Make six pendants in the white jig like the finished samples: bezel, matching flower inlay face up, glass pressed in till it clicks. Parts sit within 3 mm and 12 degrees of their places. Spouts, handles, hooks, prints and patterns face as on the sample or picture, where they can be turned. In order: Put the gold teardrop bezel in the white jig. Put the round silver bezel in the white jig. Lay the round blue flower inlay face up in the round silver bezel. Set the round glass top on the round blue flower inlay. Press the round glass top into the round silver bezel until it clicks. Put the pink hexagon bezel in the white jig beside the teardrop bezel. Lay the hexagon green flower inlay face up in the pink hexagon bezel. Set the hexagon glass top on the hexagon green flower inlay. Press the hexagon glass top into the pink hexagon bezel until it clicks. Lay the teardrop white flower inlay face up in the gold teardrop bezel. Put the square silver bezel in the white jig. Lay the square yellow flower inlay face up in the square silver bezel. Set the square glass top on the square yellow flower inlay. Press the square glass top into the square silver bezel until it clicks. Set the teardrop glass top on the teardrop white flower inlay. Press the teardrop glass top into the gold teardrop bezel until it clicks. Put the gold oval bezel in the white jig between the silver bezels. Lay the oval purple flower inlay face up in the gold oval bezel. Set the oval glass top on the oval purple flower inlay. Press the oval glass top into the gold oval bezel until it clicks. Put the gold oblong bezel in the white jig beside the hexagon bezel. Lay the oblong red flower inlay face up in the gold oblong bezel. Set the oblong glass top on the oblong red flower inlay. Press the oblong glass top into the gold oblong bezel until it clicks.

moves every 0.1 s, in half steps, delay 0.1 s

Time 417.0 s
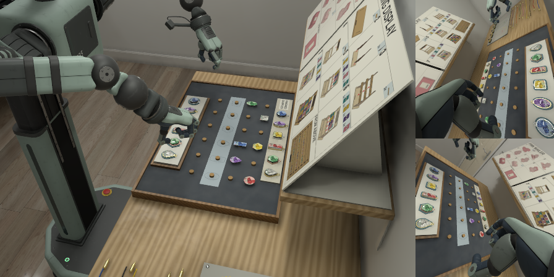C541 R479651428500600500595500532029t513511591i513568591m505537562r492534555e396581391 L499651520500600500430500571028t513489591i513432591m505464562r492466555e459577598

R518482516500570500500 L554480585502436499500e481490515
R514490514502552499500 L541488562502452499500
R509496508502534499500 L527496540502468499500
R502498503500516500500 L511498517
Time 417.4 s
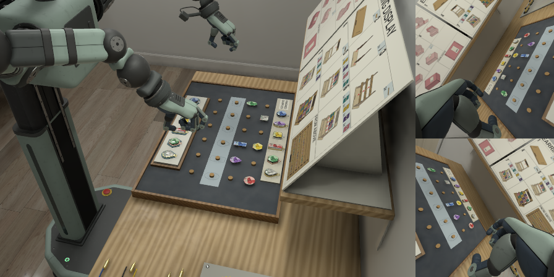C541 R482649431500600500600500494029t513511591i513568591m505537562r492534555e403574398 L508648534501600500409500542028t513489591i513432591m505464562r492466555e456576601

R497500500 L501498504500496500500
hold
hold
hold
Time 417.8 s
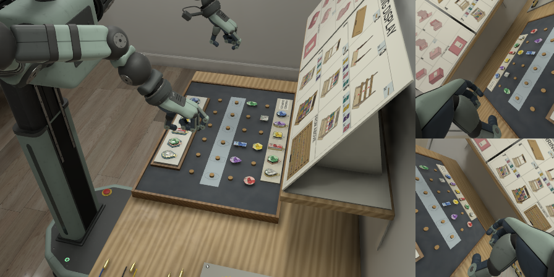C541 R482649430500600500600500492029t513511591i513568591m505537562r492534555e404573399 L509648534500600500409500541028t513489591i513432591m505464562r492466555e456576601

hold
R498500501
L497500500
hold
